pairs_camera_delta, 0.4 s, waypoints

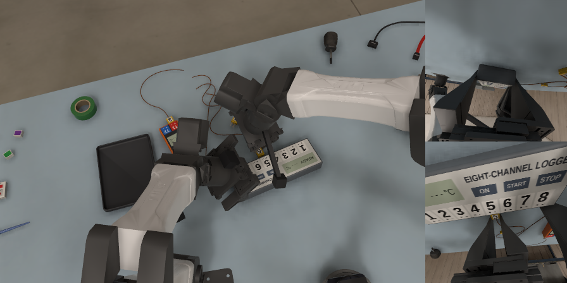R 103 15 899, -7 19 98, -91 40 -14, 15. L 52 93 862, 70 8 71, -39 -78 48, 70. Camera 1670, -8 -49 -87

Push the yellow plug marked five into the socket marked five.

R: position x=+1 y=+1 z=-1 rotation rx=+0.7 ry=-0.7 rz=+0.9 grip=-10 | L: position x=+0 y=+0 z=+0 rotation rx=+0.0 ry=+0.0 rz=-0.1 grip=-10
